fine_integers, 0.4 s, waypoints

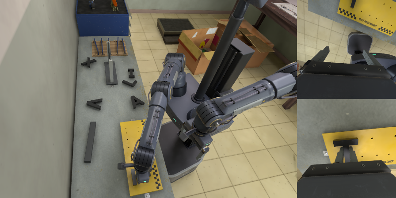R 505 260 40, 1 -1 -100, -26 -97 1, 17. L 296 289 240, 0 0 -100, 0 -100 0, 110. Base. Camera 680 485 919, -37 -54 -75, -88 46 11
50539,25958,3960,31013,-4078,109,1684,29554,28859,24006,31409,3,-33,11000,0,0,0

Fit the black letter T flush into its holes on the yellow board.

50523,25899,2477,31020,-4080,107,0,29557,28845,24007,31419,2,-17,11000,5,-2,1
